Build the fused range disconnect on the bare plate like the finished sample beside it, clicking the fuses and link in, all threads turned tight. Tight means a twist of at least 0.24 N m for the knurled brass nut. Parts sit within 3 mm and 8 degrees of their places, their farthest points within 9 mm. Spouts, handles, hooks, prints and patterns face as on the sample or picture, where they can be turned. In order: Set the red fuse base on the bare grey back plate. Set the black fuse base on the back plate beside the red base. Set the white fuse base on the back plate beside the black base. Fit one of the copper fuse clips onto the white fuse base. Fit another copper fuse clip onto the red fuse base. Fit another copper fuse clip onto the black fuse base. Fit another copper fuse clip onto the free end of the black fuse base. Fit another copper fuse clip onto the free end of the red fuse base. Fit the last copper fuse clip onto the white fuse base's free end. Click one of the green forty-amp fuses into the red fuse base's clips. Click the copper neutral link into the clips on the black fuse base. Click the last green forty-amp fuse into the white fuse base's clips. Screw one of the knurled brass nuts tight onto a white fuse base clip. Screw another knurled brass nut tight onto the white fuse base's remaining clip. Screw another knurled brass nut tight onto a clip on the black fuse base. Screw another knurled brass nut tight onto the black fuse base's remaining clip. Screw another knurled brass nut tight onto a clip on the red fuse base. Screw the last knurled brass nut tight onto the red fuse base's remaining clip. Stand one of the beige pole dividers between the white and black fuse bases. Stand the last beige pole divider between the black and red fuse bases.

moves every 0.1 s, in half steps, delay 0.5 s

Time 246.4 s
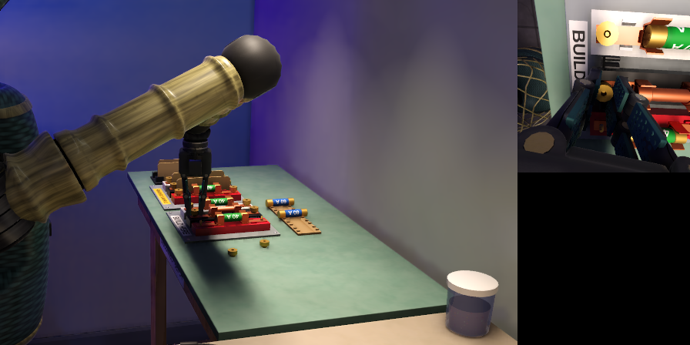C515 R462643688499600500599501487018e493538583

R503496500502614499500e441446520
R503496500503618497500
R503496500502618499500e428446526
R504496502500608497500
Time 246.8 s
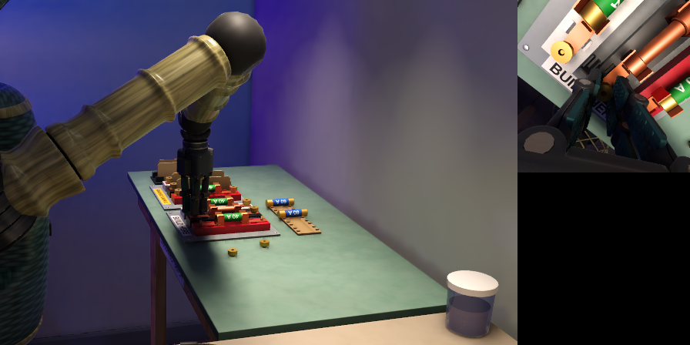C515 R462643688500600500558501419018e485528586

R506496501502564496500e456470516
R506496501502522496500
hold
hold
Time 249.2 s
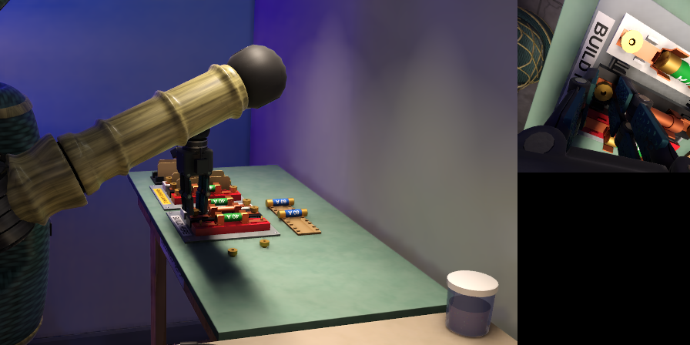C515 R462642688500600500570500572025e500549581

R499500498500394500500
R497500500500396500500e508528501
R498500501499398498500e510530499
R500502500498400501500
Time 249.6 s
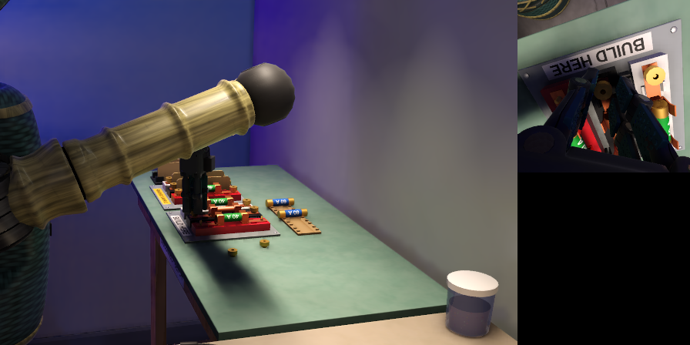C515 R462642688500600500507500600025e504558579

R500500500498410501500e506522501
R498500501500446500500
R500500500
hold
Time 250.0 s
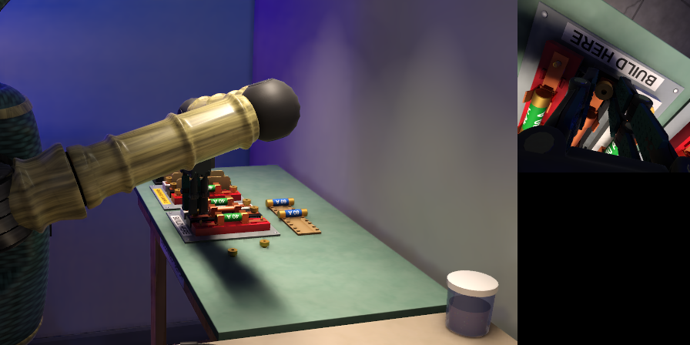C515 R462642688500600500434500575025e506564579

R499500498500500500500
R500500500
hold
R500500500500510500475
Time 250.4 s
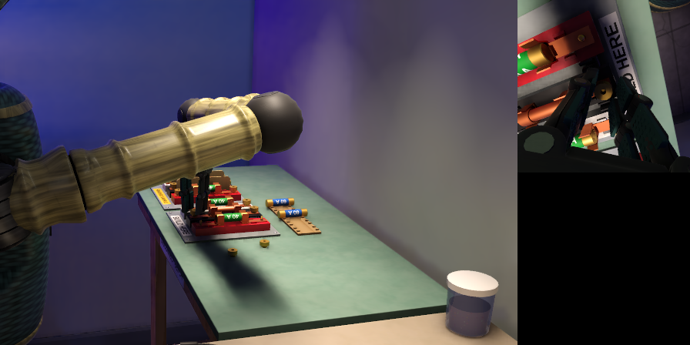C515 R462643688500600500405500532025e507567579

R500500500500548500500e497490500
R500498500500586500500e494482502
R500498500502602499500e493476501
R500498500502602499500
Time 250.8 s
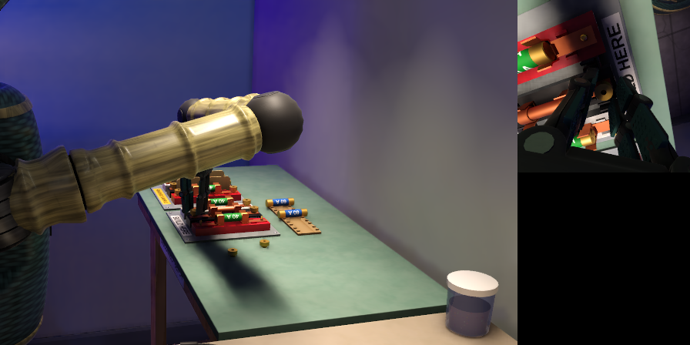C515 R462643688500600500405500532025e507567579

R500498500500602500500e490472503
R500498500500604500500e490474503
R500498500502604499500e490470501
R500498500502602499500
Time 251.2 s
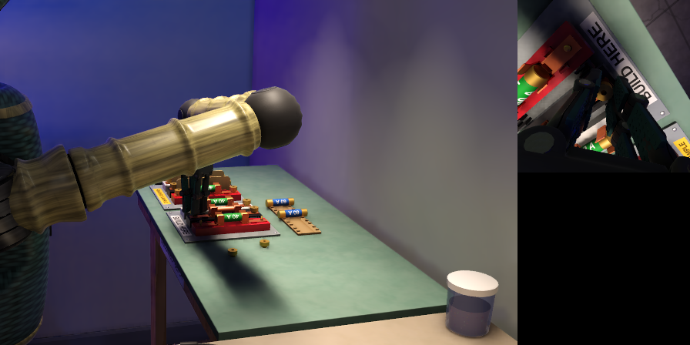C515 R462643688500600500442500582018e506563579

R500498500502602499500e485464504
R500498500502604499500e484466506
R500498500502604499500e483464504
R500498500500606497500e480460507
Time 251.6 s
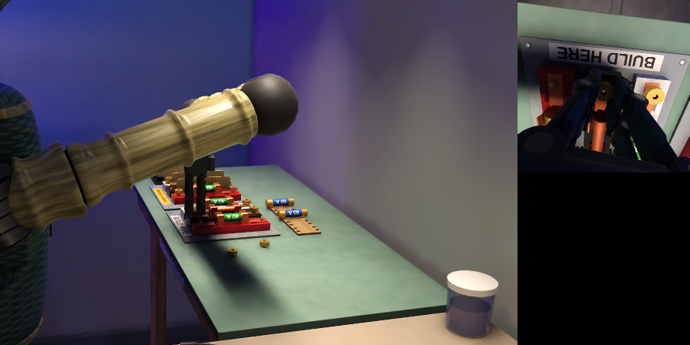C515 R462643688500600500507500600018e504557579

R500498500500606497500
R500498500500608497500e474454509
R500500500500608497500
R500500500500608497500e468452511
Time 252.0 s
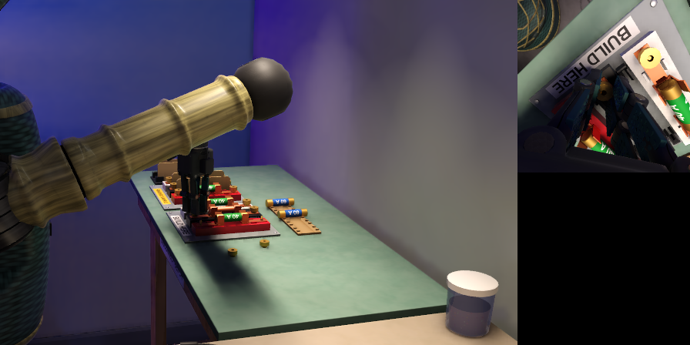C515 R462643688499600500581501559018e501550580

R500500500500608497500e466454513
R500500500500608497500
R500500500500612497500e454446517
R501500502500614497500e453448518
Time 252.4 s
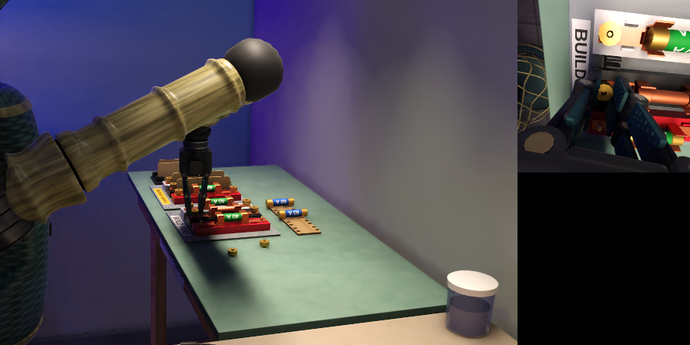C515 R462643688499600500598501482018e495541582

R501500502500612497500e445448522
R500500500500612497500e440446524
R500500500500616497500e434446527
R500500500500618497500
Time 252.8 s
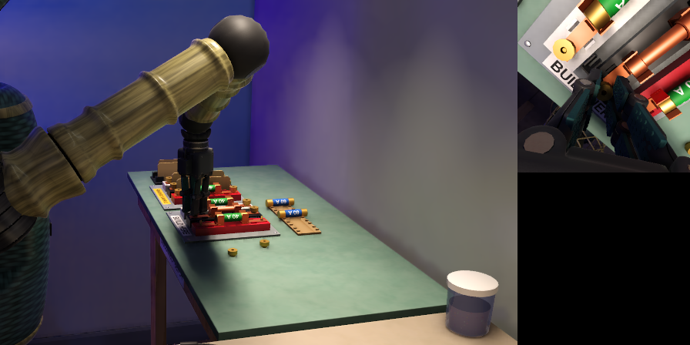C515 R462643688499600500561501421018e488531585

R498500501500618497500e420450533
R498500501500612497510
R500498500499538498508e469482513
R500496500499444498500e534518487
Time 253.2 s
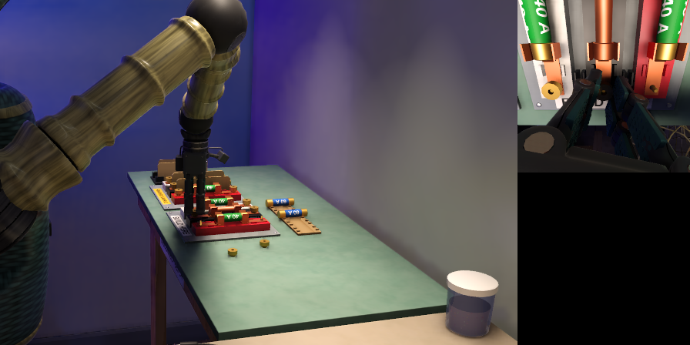C515 R462643688499600501469500405018e476520589

R503498500499394498500e569542474
R502500499499382498500
R498500501500382500500e566552476
R498500501498384501500e565554477
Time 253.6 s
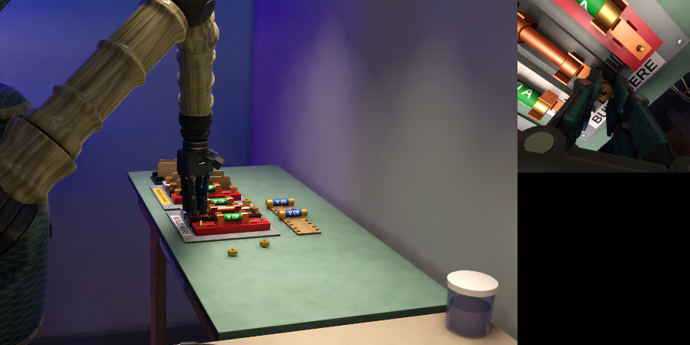C515 R461643688499600500425500434026e464512594

R502502499498386501500e557554481
R502502499500388500500e550554482
R498500501500388500500e544552484
R498498501499390498500e539550488
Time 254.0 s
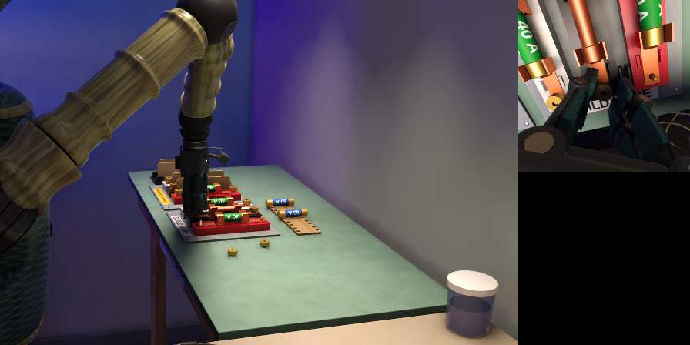C515 R461643688500600500509500400026e478522588

R500500500499392498500
R500502500498392501500e532546489
R498500501498392501500e531548490
R500502500498392501500e528546493
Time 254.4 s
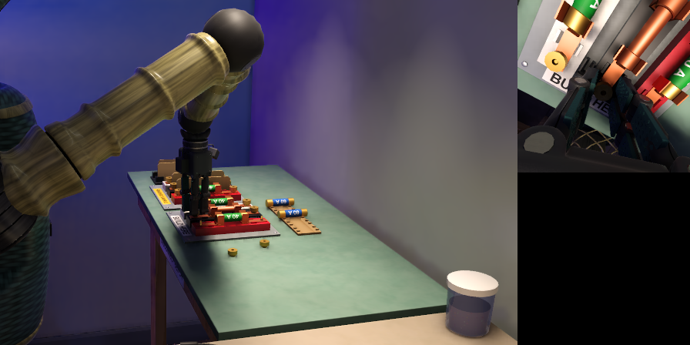C515 R462643688500600500575500433026e490533584

R500500500500392500500e525542492
R497500500500394500500e520538493
R499500498500396500500e517538496
R500500500499398498500e516536497
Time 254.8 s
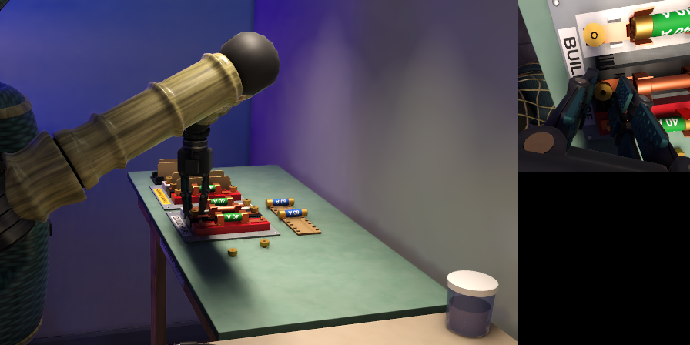C515 R462643688500600500600500509026e497543582

R500500500500396500500
R499502498498396501500e513532497
R500500500498396501500e512534498
R500500500500396500500e512532498
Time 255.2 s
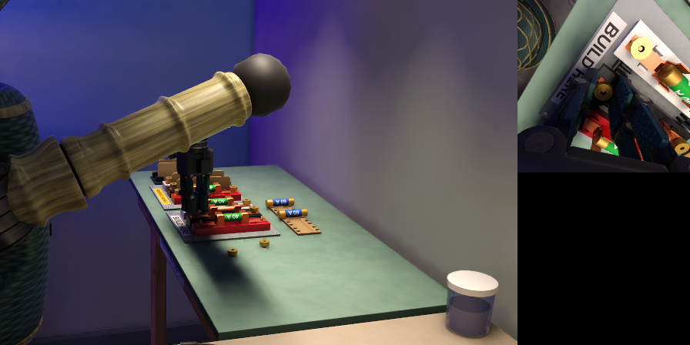C515 R462643688500600500563500578026e502552580

R498500501500398500500e508528501
R497500500499398498500e508528501
R498500501500396500500
R500500500498396501500e507526499
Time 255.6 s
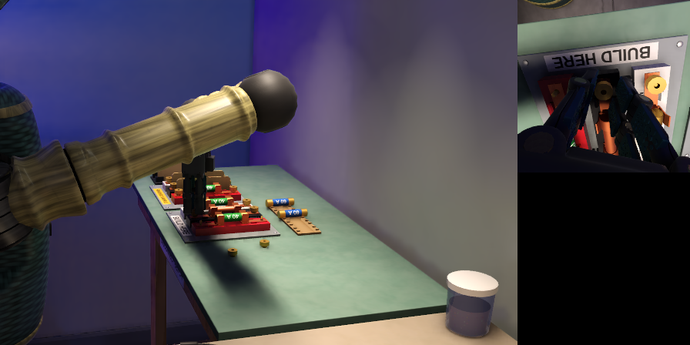C515 R462643688500600500489500599026e505559579

R500500500498420501500
R500500500500462500500
hold
hold
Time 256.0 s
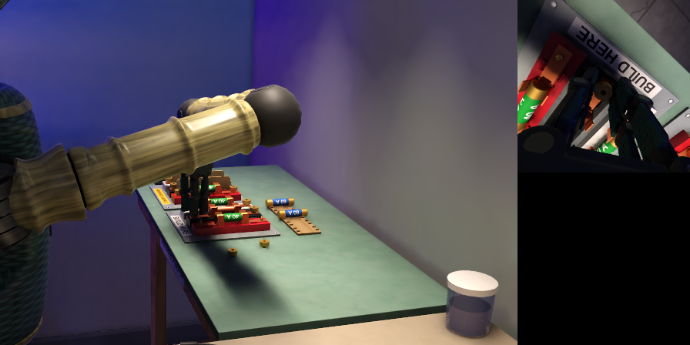C515 R462643688500600500423500563026e506565579

hold
R500500500500544500474e498496501
R500500500500588500500
R500500500502604499500e493474501
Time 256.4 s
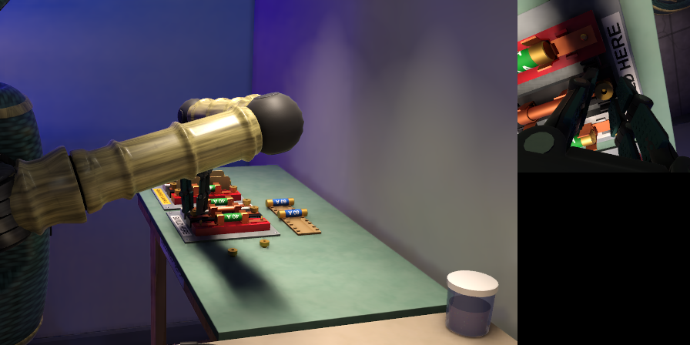C515 R462643688500600500405500531026e507567579

R500500500502604499500e493476501
R500500500500604500500e491474502
R500500500500602500500e490472503
R500500500502602499500e490470501
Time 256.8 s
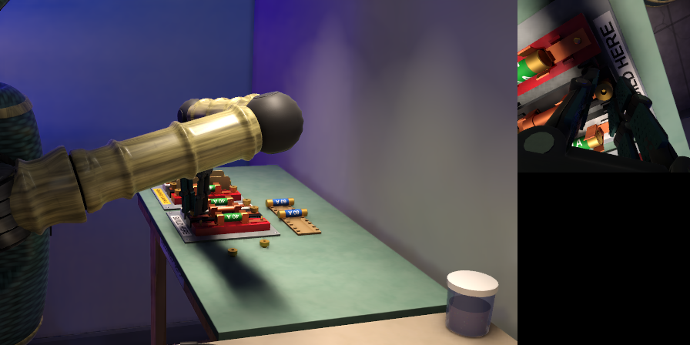C515 R462643688500600500420500560020e507565579

R500500500502604499500
R500500500502604499500e485466504
R500500500502604499500
R500500500502604499500e484466506
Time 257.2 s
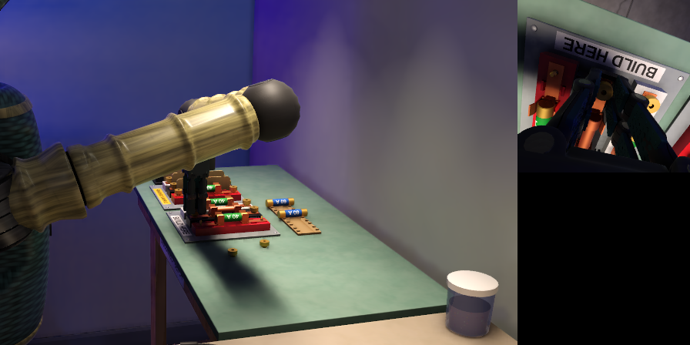C515 R462643688500600500495500600018e505560579

R500500500502604499500
R500500500502606499500e480462507
R500500500502608499500e478462508
R500500500500608497500e474456509
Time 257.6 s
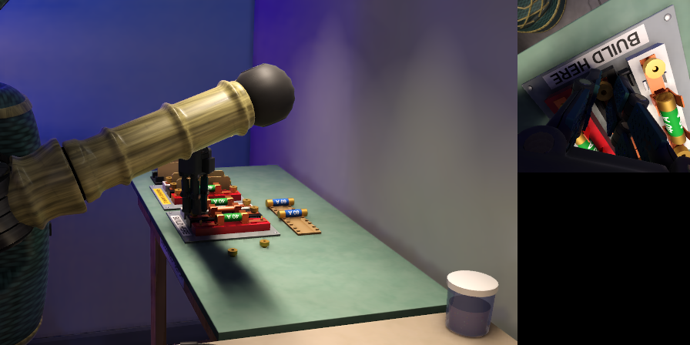C515 R462643688500600500559500581018e502552580

R500500500500608497500e469452510
R500500500500608497500e468452511
R500500500500608497500
R500500500500610497500e456446516
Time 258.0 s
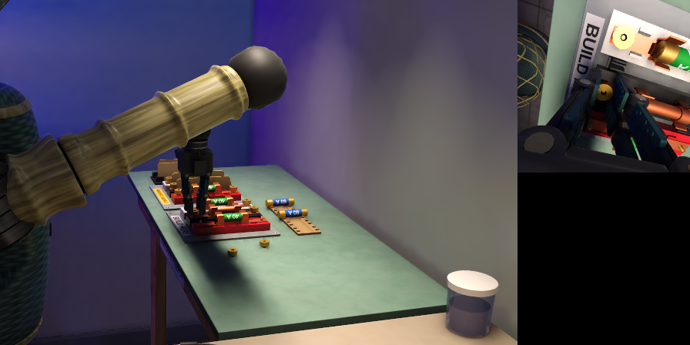C515 R462643688499600500599501514018e498545581

R498500501500612497500e454448517
R498500501500612497500e449448520
R498500501500614497500e443446522
R498500501500616497500e437446524
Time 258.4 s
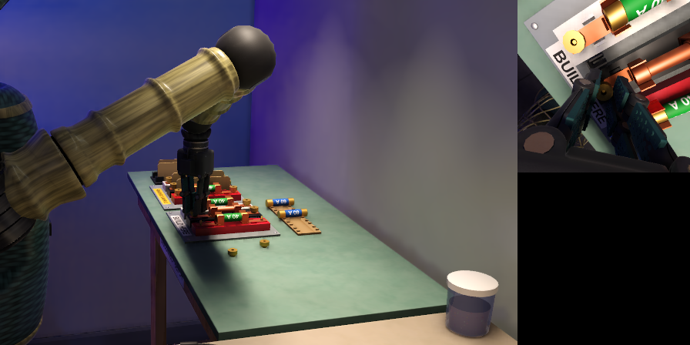C515 R462643688499600500571501430018e491535584

R498500501500616497500
R498500501500618497500e425446532
R498500501500616497510
R498498501499548498507e467480514
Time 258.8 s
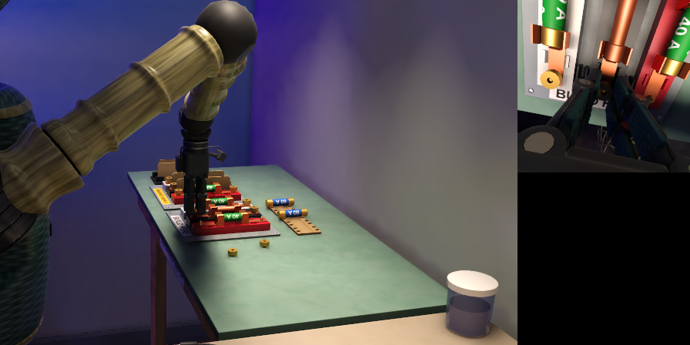C515 R462643688499600500504500400018e481524587

R498498501499450498500
R504498499499396498500e565542475
R506498498500382500500
R500500500500382500500e568554475
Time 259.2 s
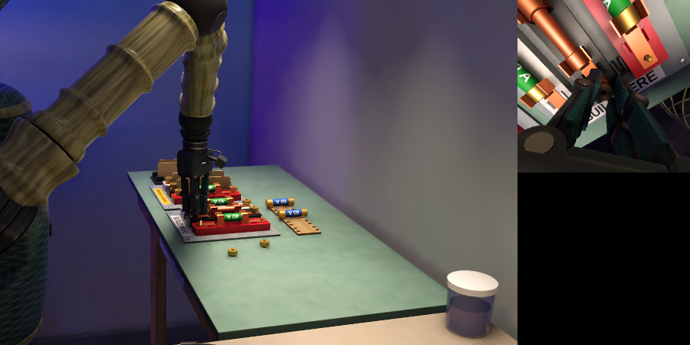C515 R462643688499600500425500434019e466513593

R498500501499386498500
R500502500497386500500e553554482
R500500500498386501500
R500502500498388501500e547554484
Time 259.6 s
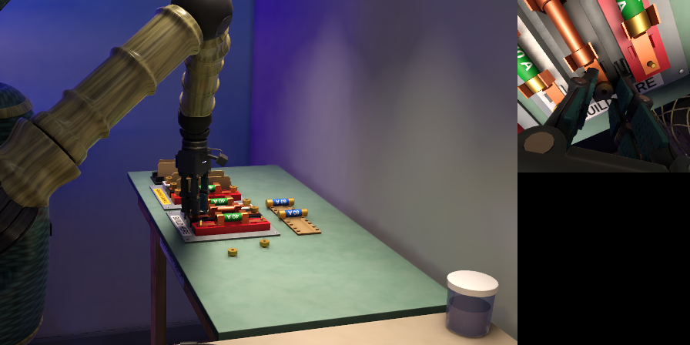C515 R462643688500600500475500403026e476520589

R500500500500390500500e541550487
R499502498500392500500e535548489
R499500498499392498500e531546490
R498500501497394500500
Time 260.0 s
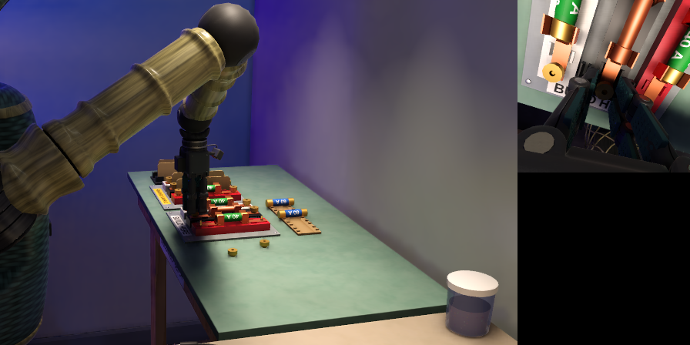C515 R462643688500600500558500418026e488531585

R498500501498394501500e523542494
R500500500498396501500e525544489
R502500499500398500500
R500500500500396500500e517536496
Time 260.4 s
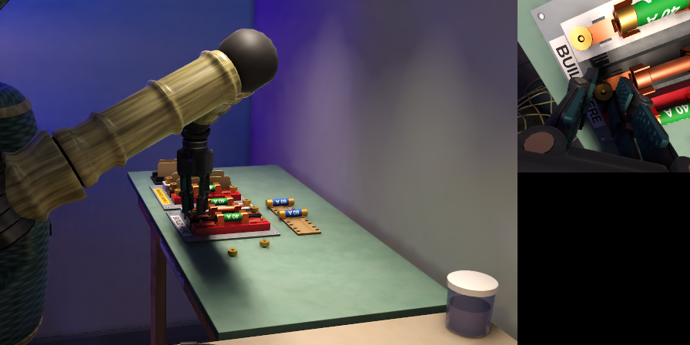C515 R462643688500600500600500497026e496542582

R497500500500396500500
R498502501500396500500e514536498
R500500500498398501500e514538498
R500500500498398501500e513534497
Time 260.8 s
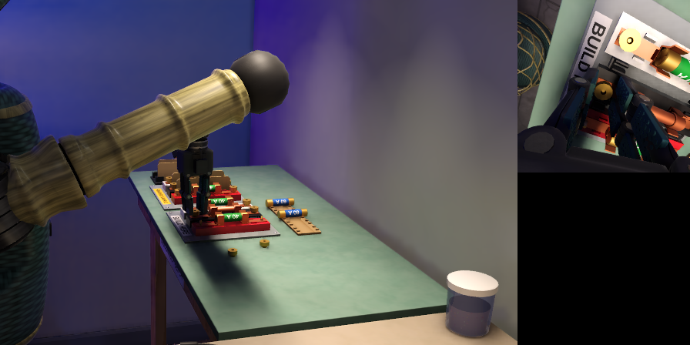C515 R462643688500600500579500561026e501550580

R500500500500396500500e512530495
R499500498500396500500e509526498
R499500498500396500500e509528498
R498500501500396500500e507526499
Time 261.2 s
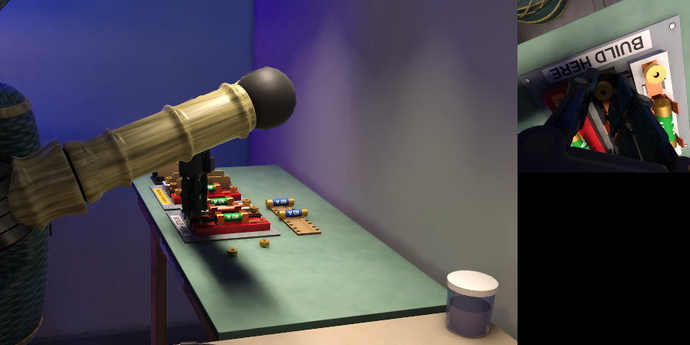C515 R462643688500600500504500600026e504558580

R498502501500396500500e507526499
R498500501500414500500
R500500500499454498500
Re501508502
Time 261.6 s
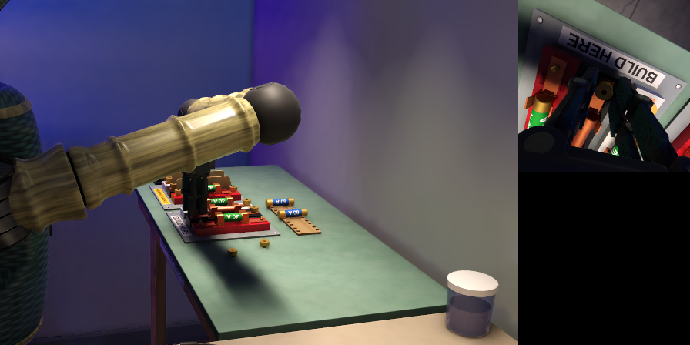C515 R462643688500600500440500580026e506564579

R500500500500498500500
hold
hold
R500500500500544500474
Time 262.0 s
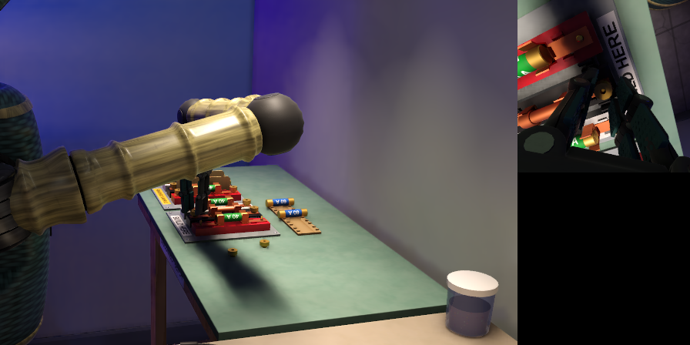C515 R462643688501600500405500532026e507567579

R500500500500588500500e494478499
R500500500500604500500e494478499
R500500500500604500500e493476501
R500500500502604499500e491472502
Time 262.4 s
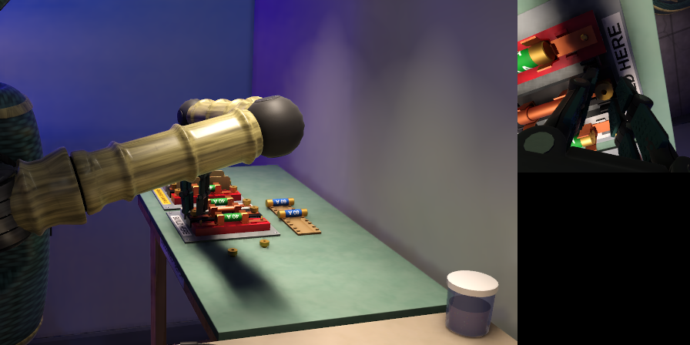C515 R462643688500600500405500531026e508569579

R500500500502604499500e491472502
R500500500502602499500e490470503
R500500500502602499500e488470502
R500500500502604499500
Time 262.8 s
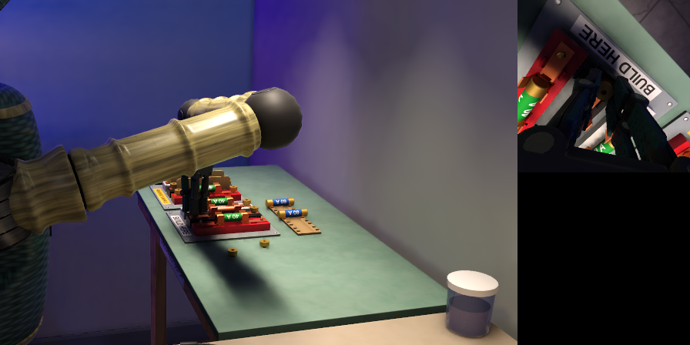C515 R462643688500600500449500586018e506564579

R500500500502604499500e485464504
R500500500502604499500e487468503
R500500500502604499500e484464503
R500500500500602497500e480462507
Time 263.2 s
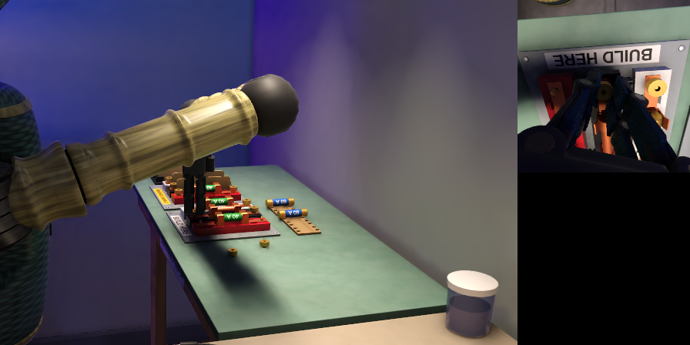C515 R462643688499600500533500594018e504558580

R500500500500604497500e478460508
R500500500500606497500
R500500500500608497500e471454512
R500500500500608497500
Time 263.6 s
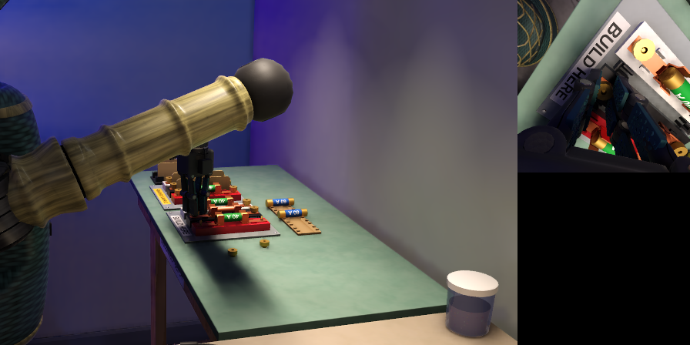C515 R462643688499600500585501552018e501550580

R500500500500608497500e465452514
R500500500500608497500
R501500502500608497500e457450517
R500500500500610497500e456452519
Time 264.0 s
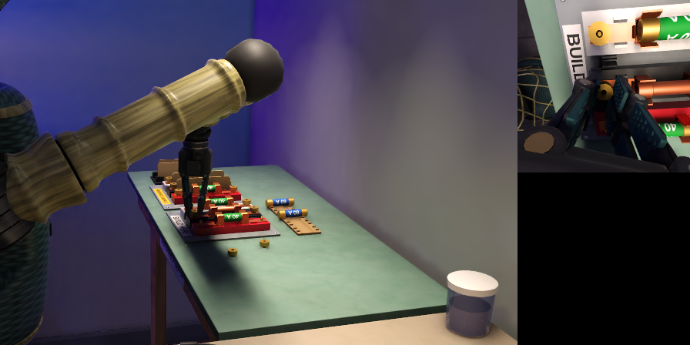C515 R462643688499600500594501465018e496541582

R500500500500612497500
R500500500499614498500e441446523
R500500500499616498500e438448526
R500500500499618498500e431448529
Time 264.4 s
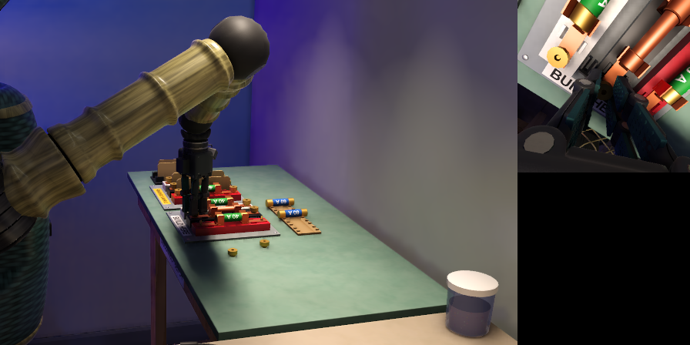C515 R462643688499600500539501408018e488531585

R500500500499618498500e426450530
R500498500499566498510
R500498500499476498508e512508495
R500496500499410498500e551534480
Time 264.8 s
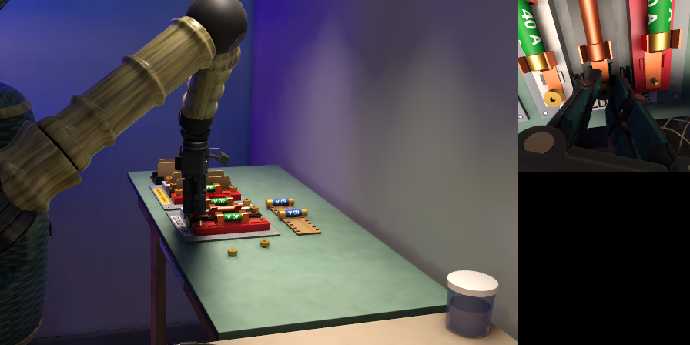C515 R462643688499600500455500411018e477520589

R502498499499390498500
R501500502500388500500e562550477
R498502501498388501500e562556477
R502502499497388500500e556556479
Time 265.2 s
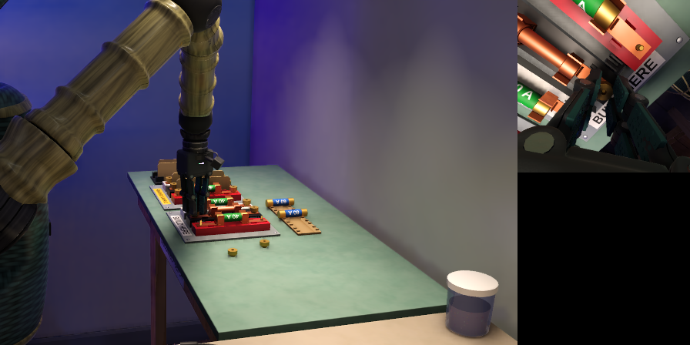C515 R462643688500600500438500421026e470515592

R502500499499388498500
R498500501500390500500e542550485
R498500501498392501500e542552485
R500502500498392501500e537550488
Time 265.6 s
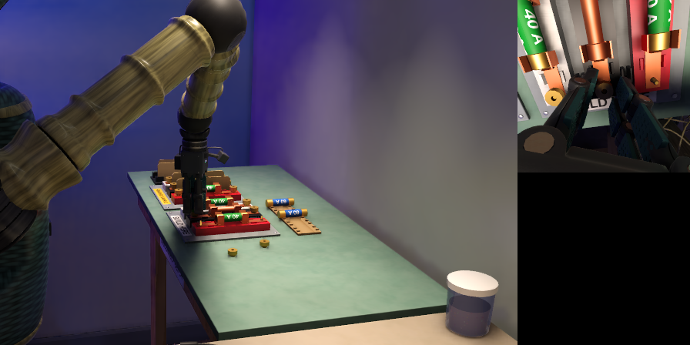C515 R462643688500600500508500400026e483526587

R500500500500394500500e531546490
R497500500500394500500
R500500500498394501500e523542494
R500500500497394500500e523544494
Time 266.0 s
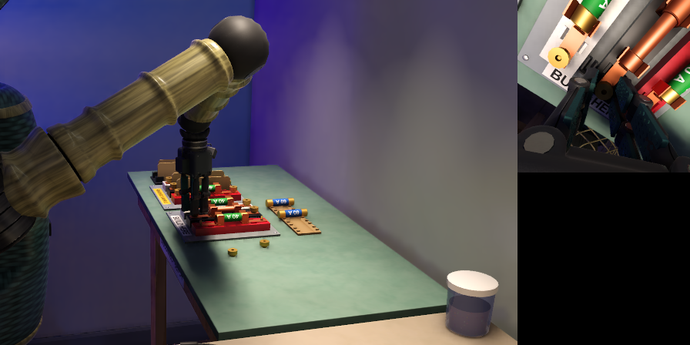C515 R462643688500600500585500448026e492537583

R500500500500394500500
R497500500500392500500e519536495
R497500500500392500500e519540495
R500502500500394500500e516538497
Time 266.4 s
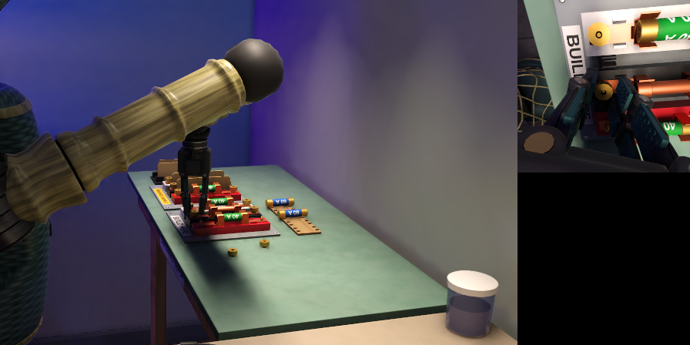C515 R462643688500600500599500515026e498546581

R500502500498396501500
R500502500500400500500e510530499
R498502501500434500500
R500500500500474500500
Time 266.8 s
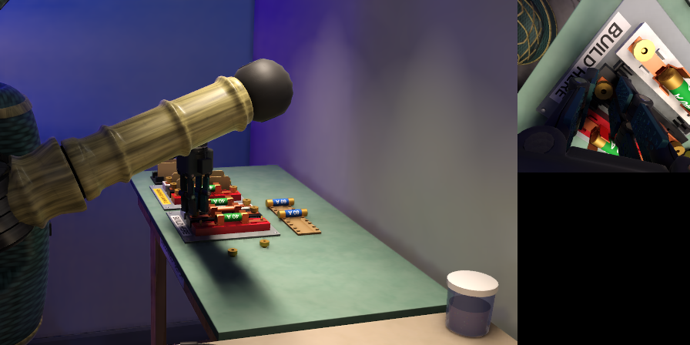C515 R462643688500600500557500582026e503554580

R500500500
hold
R500500500500504500474
R500500500500536500500e497490500
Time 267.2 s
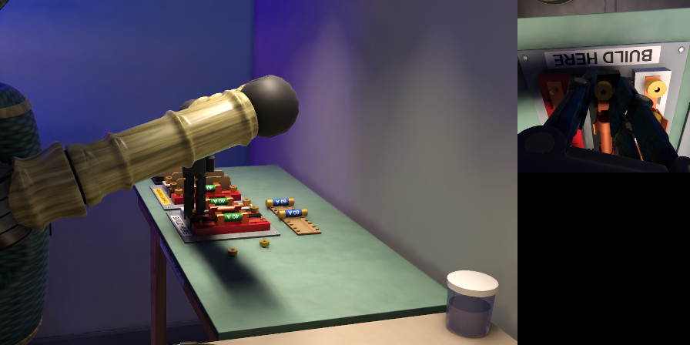C515 R462643688500600500494500600026e505561579

R499500498500578500500e493480504
R498500501502600499500e488472505
R498500501502604499500e485468504
R500500500500606500500e485466504
